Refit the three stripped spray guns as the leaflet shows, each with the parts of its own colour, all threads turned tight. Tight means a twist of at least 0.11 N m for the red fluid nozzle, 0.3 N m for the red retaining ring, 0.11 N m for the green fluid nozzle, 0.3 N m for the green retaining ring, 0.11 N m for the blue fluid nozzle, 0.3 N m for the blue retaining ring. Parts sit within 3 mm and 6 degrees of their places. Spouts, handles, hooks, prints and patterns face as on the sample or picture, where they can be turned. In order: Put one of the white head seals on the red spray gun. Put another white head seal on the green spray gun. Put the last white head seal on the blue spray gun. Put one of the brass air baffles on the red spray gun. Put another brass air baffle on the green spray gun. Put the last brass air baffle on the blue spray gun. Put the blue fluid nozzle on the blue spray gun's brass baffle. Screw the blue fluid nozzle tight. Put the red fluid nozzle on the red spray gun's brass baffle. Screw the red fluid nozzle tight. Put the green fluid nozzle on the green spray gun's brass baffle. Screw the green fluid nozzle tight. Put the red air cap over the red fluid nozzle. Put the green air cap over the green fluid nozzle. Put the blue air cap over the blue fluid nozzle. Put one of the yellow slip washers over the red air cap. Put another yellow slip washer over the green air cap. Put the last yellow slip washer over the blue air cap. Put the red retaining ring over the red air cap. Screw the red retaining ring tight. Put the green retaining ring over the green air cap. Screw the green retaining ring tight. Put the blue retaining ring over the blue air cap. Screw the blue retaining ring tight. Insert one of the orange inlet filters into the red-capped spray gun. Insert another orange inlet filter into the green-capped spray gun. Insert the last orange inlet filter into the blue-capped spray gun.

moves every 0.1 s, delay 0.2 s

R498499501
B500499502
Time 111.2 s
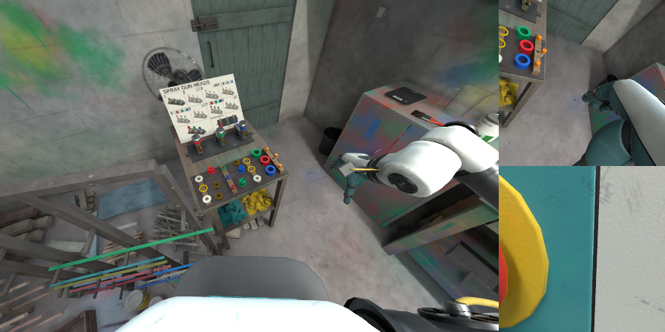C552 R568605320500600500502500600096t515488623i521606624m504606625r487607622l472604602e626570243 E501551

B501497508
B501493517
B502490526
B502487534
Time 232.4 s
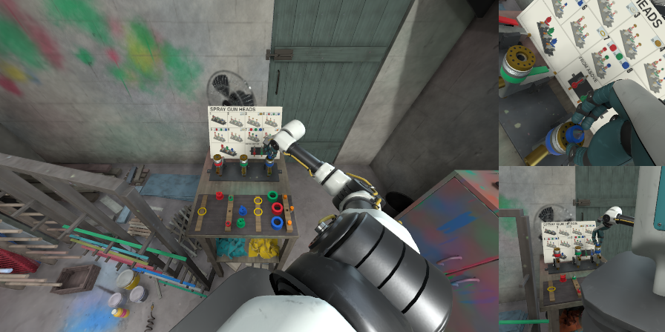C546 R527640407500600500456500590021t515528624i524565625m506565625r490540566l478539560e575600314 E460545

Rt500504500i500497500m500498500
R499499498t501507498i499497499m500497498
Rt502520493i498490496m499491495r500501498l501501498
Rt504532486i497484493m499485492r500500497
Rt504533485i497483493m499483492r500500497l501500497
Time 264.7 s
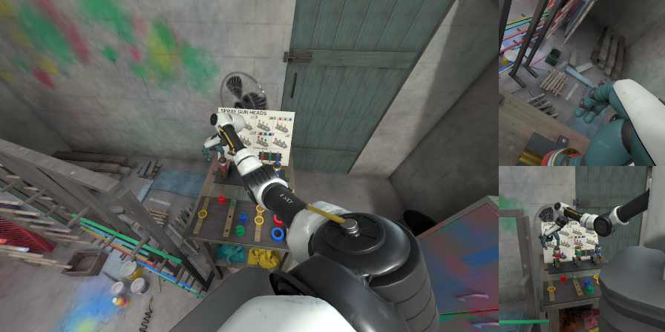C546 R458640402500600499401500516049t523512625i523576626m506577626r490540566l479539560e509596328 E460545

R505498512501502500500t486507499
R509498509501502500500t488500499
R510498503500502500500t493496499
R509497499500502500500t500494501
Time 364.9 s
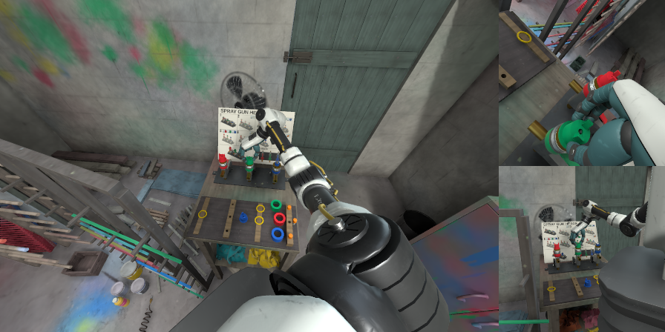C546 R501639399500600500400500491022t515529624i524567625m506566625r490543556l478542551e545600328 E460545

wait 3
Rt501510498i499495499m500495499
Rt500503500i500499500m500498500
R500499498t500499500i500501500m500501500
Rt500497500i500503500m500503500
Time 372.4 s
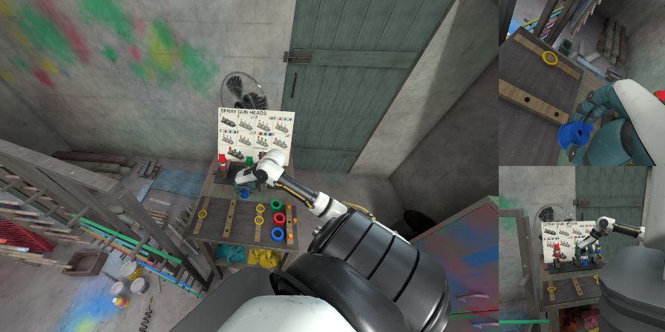C546 R497648363501600501401500515023t515527624i524566625m506565625r490542556l478542551e576608305 E460545

R540472538499480501500
R545476536500481501500
R548478535500481500500
R548481534500482500500
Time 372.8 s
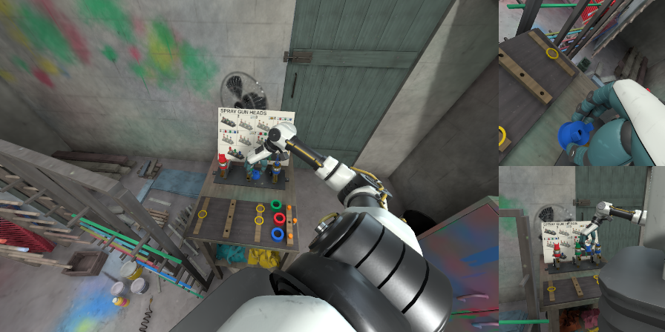C546 R512636379500600500401500487023t515528624i524566625m506565625r490543556l478542551e577593318 E460545

R545484531500483500500
R537491525500485500500
R525500516500489499500
R513506508500494499500
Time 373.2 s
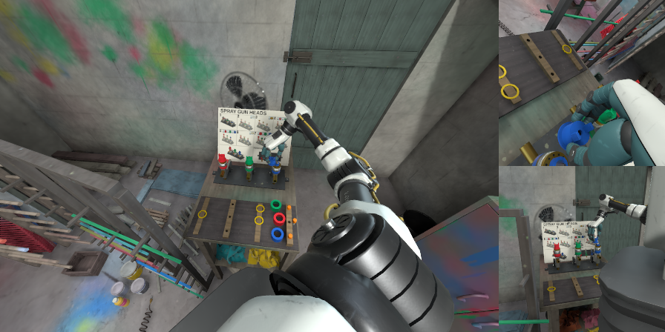C546 R530630392499600500406499465023t515528624i524566625m506565625r490543556l478542551e567589326 E460545

hold
hold
hold
R499498497500500499500
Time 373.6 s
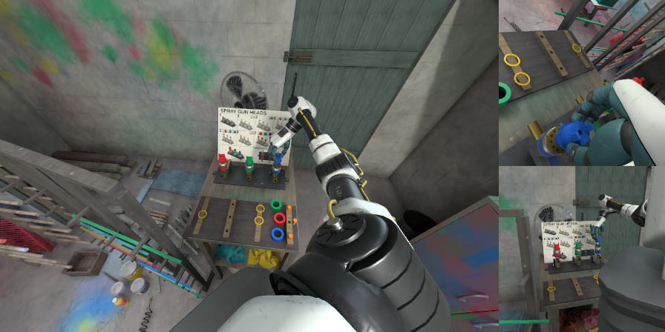C546 R533632395499600500408499460023t515528624i524566625m506565625r490543556l478542551e562588329 E460545

hold
R499498498500498500500
R500498497500496500500
R500499497500495500500
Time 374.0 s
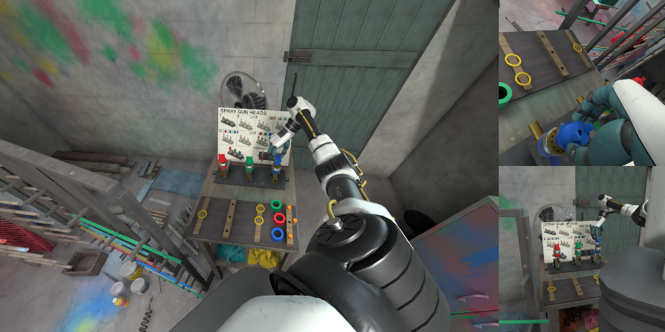C546 R533632395500600500408500460023t515528624i524566625m506565625r490543556l478542551e562589329 E460545

R500502497
R500504498
R500504498
R500504498
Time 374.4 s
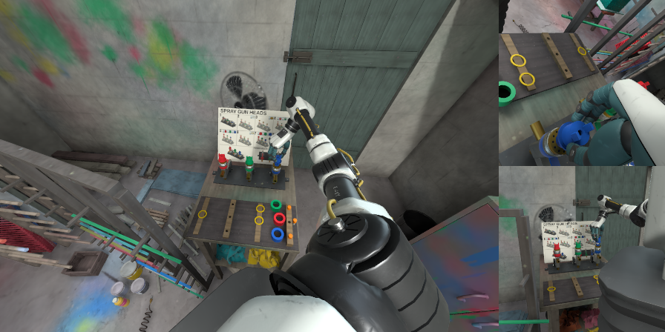C546 R534633394500600500410500456023t515528624i524566625m506565625r490543556l478542551e560589330 E460545

R500505498
R499505498
R499504498
R499504498
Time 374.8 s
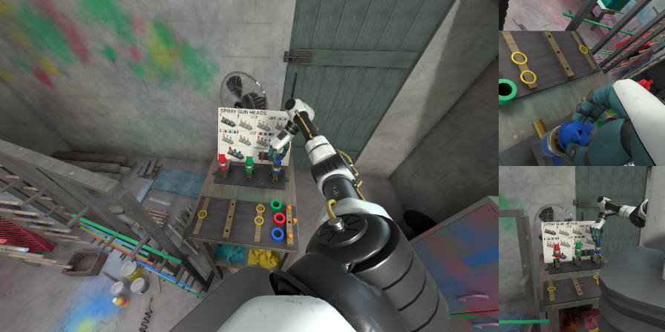C546 R534636395500600500410500456023t515528624i524566625m506565625r490543556l478542551e559590330 E460545

R500504498
R500504497
R500504498
R500503498
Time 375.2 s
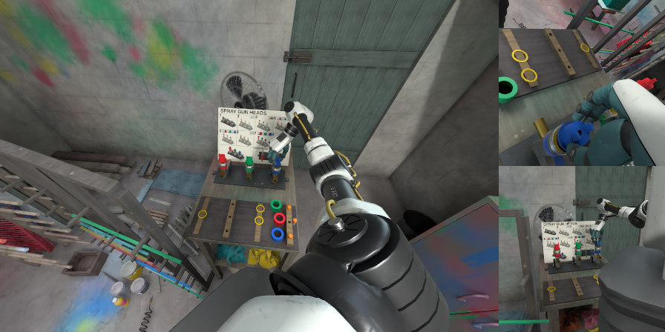C546 R533638394500600500410500456023t515528624i524566625m506565625r490543556l478542551e559590329 E460545

hold
R500498498
hold
hold
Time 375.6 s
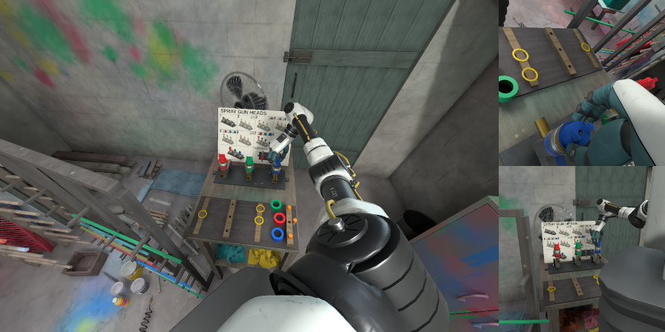C546 R534639395500600500410500456023t515527624i524566625m506565625r490543556l478542551e558590330 E460545

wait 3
Rt501508498i499496499m500496499
Rt500501500i500499500m500499500
Rt500498500i500502500m500502500
Rt500496500i500504500m500504500
Ri500504500m500504500
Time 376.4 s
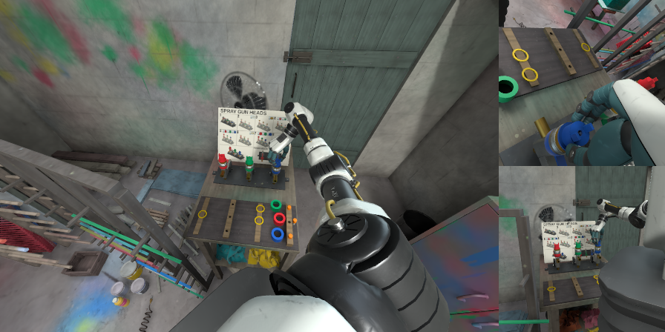C546 R534639395500600500410500456026t515525624i524566625m506566625r490543556l478542551e559591330 E460545

R499498498t500499500m500503500r500500501l500500501
Rr500500503
Rr500499503l501498505
Ri499500500r500498507l500499503
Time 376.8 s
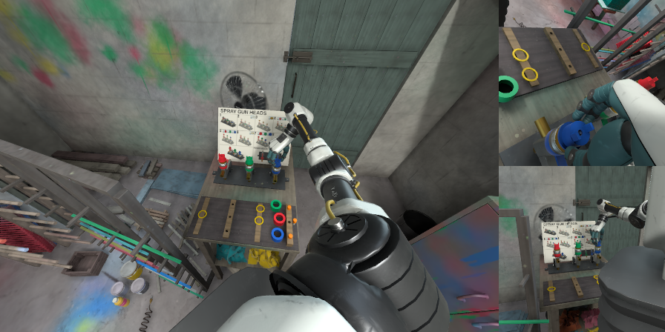C546 R533639394500600500410500456032t515523624i524570625m506570625r490542557l478542552e558591329 E460545

Rl501497504
Rr500500504l501498503
Rr500500502l501499503
Rr500500502
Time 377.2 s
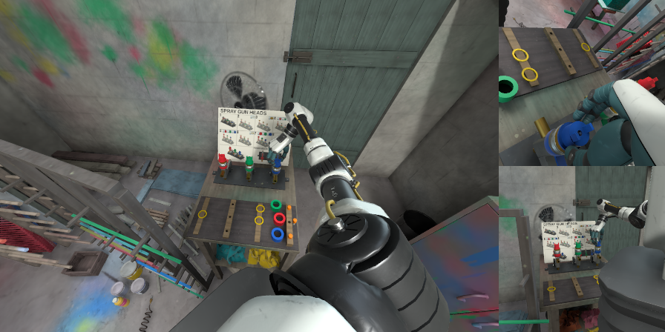C546 R533639394500600500410500456032t515523624i523570625m506570625r490540564l479538557e558591329 E460545

hold
Rl500501501
R500497497
R501497496
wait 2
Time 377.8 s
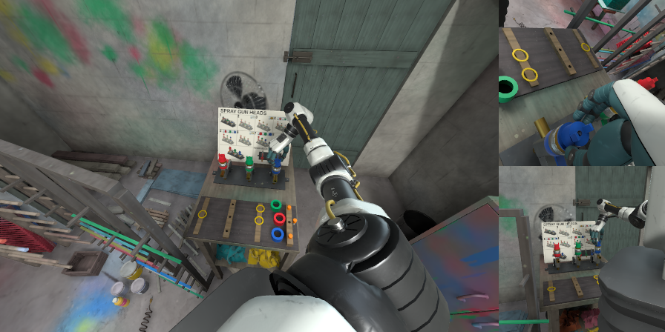C546 R534639394500600500410500456032t515523624i523570625m506570625r490540566l479539559e559591329 E460545

hold
R499487498t500496500i500503500m500504500
R498475497t500494500i500506500m500506500
R492463495500502500500
R483462490500503500500
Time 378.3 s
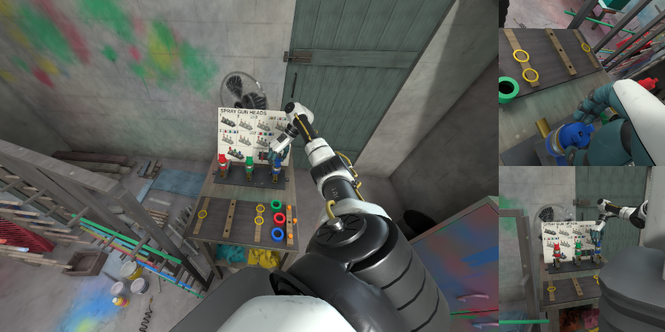C546 R534636394500600500410500456036t515521624i523572625m506573625r490540566l479539559e561589329 E460545

R466478483500506500500
R451500477500508500500
R443519474500510500500
R443525474500510500500
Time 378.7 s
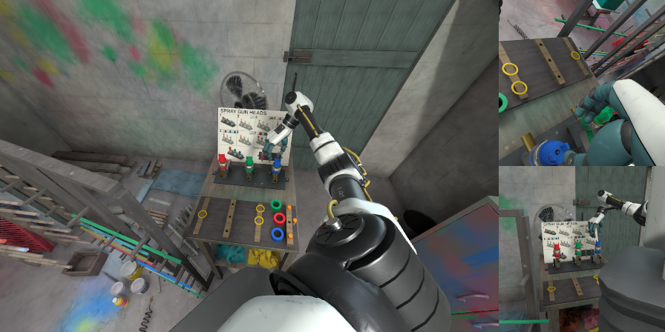C546 R525626390500600500408500461044t515518624i523576625m506576625r490540566l479539559e565591326 E460545

R445528474500510501500
R446529474500510501500
R447529473500510501500
R447529472500510500500
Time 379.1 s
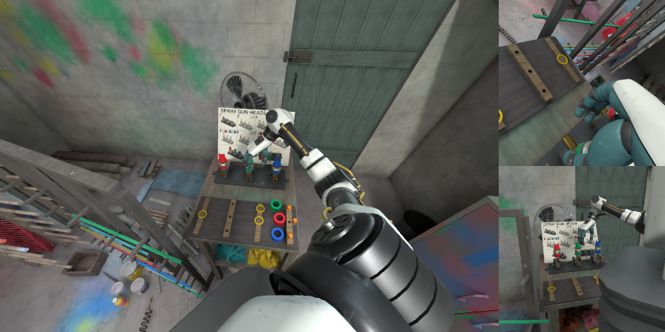C546 R503636380500600500404500473044t515518624i523576625m506576625r490540566l479539559e560604320 E460545

R448530470501509500500
R449531469501509500500
R451531469500510500500
R451532469500510500500
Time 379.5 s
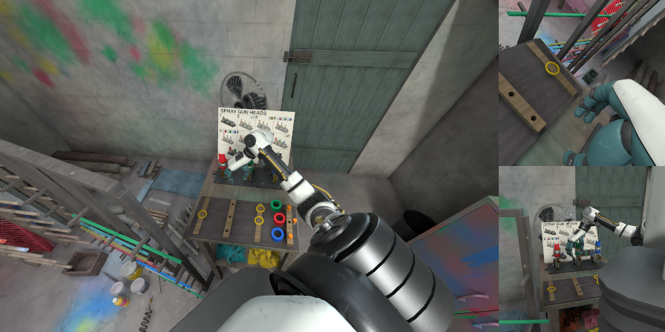C546 R483648370500600500401500486044t515518624i523576625m506576625r490540566l479539559e546619309 E460545

R452532469500510500500
R452531469501509500500
R453530469501509500500
R458527472501509500500
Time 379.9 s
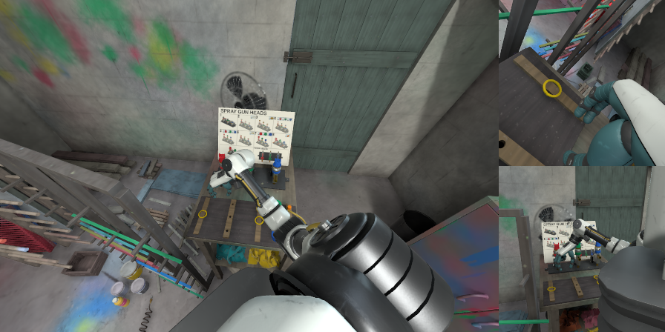C546 R465661358500600499400500500044t515518624i523576625m506576625r490540566l479539559e527629293 E460545

R467522477500507500500
R476515484500505500500
R487508491
R495502496501501500500
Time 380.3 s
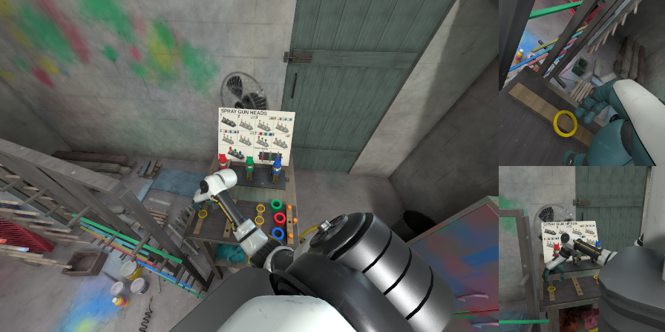C546 R450672348500600499401500510044t515518624i523576625m506576625r490540566l479539559e514630281 E460545

hold
hold
hold
hold
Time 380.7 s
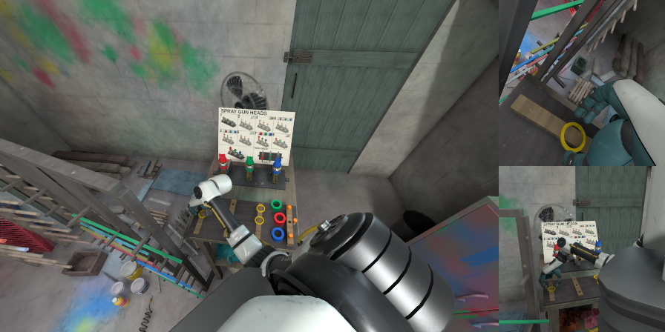C546 R447673347500600500401500512044t515518624i523576625m506576625r490540566l479539559e512630280 E460545

hold
R499499501
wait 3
R500503500
R500507500
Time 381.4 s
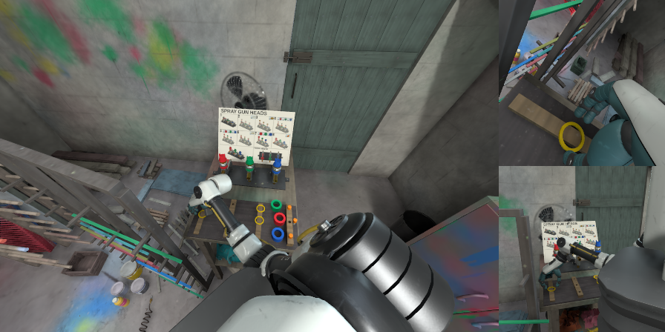C546 R447673347500600500401500512044t515518624i523576625m506576625r490540566l479539559e512630280 E460545

R500509500
R500508499
hold
R500501499
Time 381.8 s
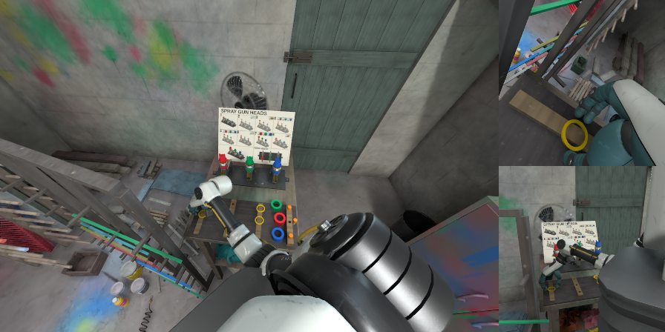C546 R447677348500600500401500512044t515518624i523576625m506576625r490540566l479539559e513630280 E460545

hold
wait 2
Rt500506500i500495500m500495500
hold
Rt500505500i500495500m500495500
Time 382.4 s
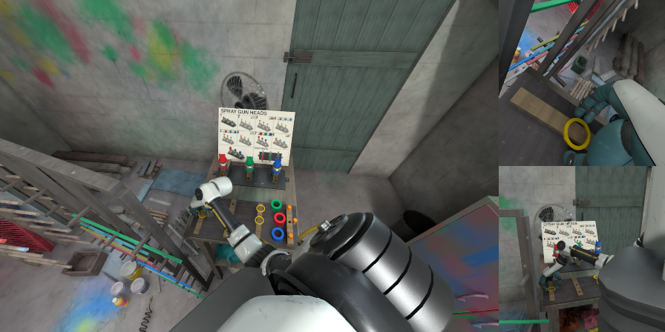C546 R447677348500600500401500512041t515519624i523575625m506575625r490540566l479539559e513630280 E460545

Rt500501500i500499500m500499500
Rt501505499i500498499m500498499r500500498l500500499
Rr500500497l500500497
Rt501506499i500497499m500497499r500500497
Rt500505499r500500497l500500498
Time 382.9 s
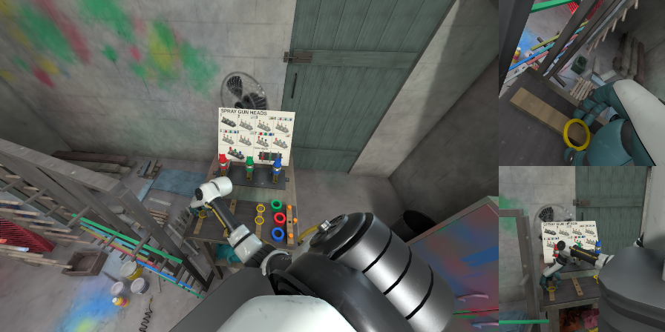C546 R447677348500600500401500512035t515522624i524572625m506572625r490541565l479539559e513630280 E460545

Rr500500497l500501498
Rr500501498
hold
R500497499
R501492503500500502500
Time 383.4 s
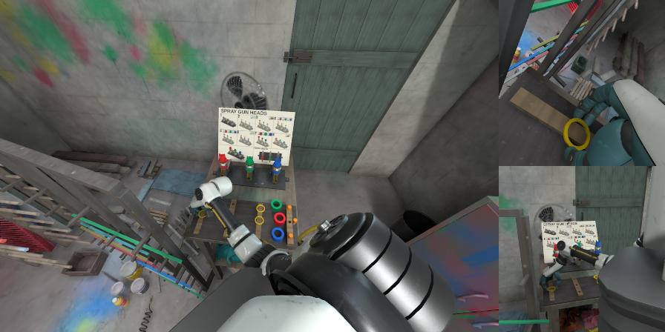C546 R447677348500600500401500512034t515522624i524572625m506571625r490541561l478540555e513630280 E460545

R504485507501500503500
R508475516501500504500
R511466523501500503500
R513456531500500503500
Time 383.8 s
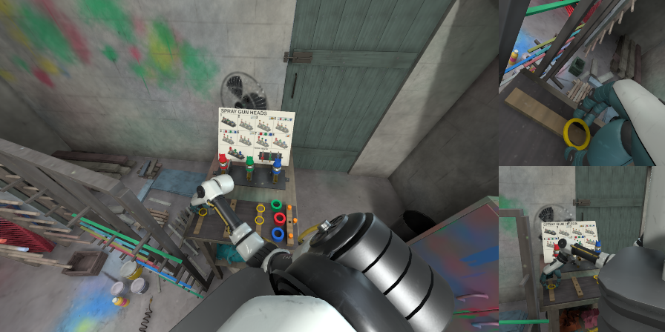C546 R449673351497600500401497512034t515522624i524572625m506571625r490541561l478540555e515630283 E460545

R515450535500500503500
R516446538500500503500
R517448538500500502500
R517449540500500503500
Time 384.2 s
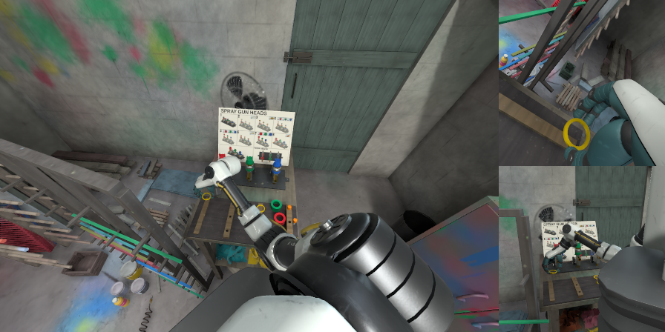C546 R454655364493600501401493512034t515522624i524572625m506571625r490541561l478540555e521626297 E460545

R519451543501500503500
R520457546501500503500
R521464549501500503500
R520472551500500503500
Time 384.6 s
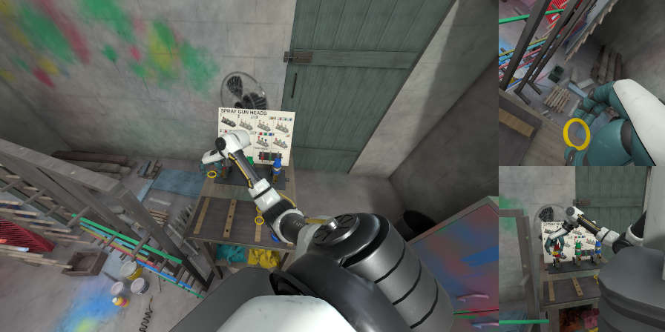C546 R461637381489599501401489511034t515522624i524572625m506571625r490541561l478540555e527616314 E460545

R519480549501501503500
R513494536501501503500
R507505521
R502507508
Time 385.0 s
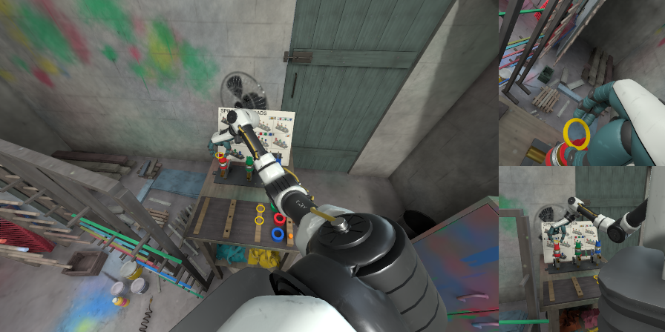C546 R468630400485599502402485512034t515522624i524572625m506571625r490541561l478540555e527603326 E460545

hold
hold
hold
hold
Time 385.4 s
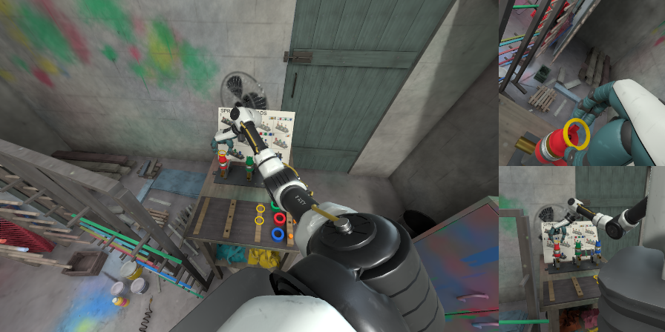C546 R468632402484599502402484512034t515522624i524572625m506571625r490541561l478540555e526601327 E460545

hold
R499500499501500499500
R499501499
R499502499501500499500
R499502498501500499500
R499501498
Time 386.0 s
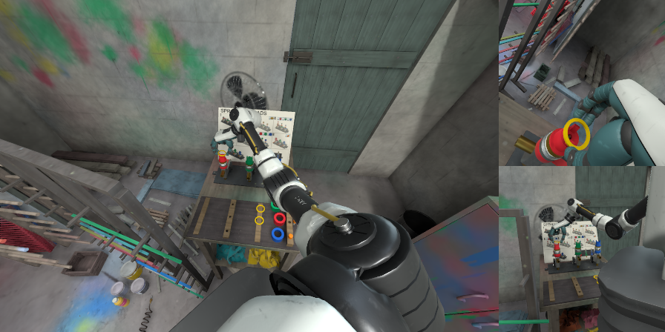C546 R468633403485599503402485512034t515522624i524572625m506571625r490541561l478540555e525602327 E460545

R499500498
R499499499
R498499499
R499500499
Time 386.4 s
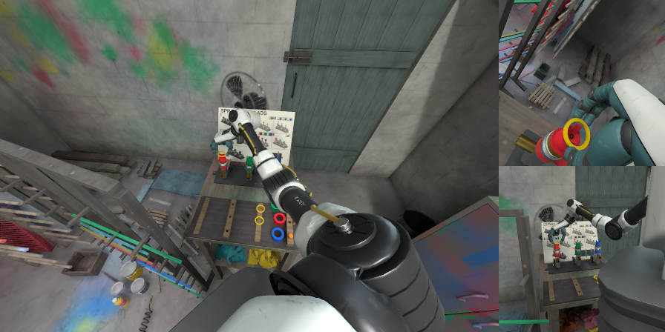C546 R468634402486599503402486512034t515522624i524572625m506571625r490541561l478540555e525602327 E460545

R499501498
R500501498
hold
hold
